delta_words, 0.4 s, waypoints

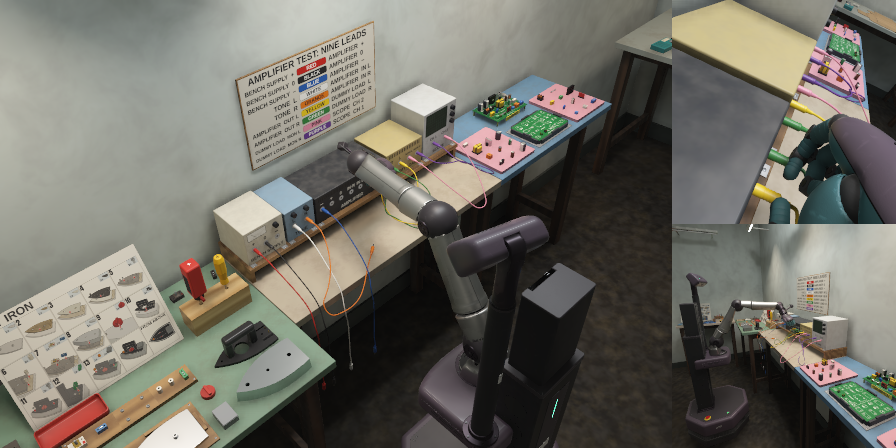R 59 1193 1590, -11 95 29, 75 -12 66, 8, tips 18 31 107, 18 63 108, 6 43 74, -10 41 66, -21 40 59. Base. Camera 2113, -4 65 76, 100 6 0

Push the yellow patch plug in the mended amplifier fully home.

R left 4 down 15 away 5 tipaway 0 close 1t500500500i499500501m500500500r500500499l500500499 B500500500
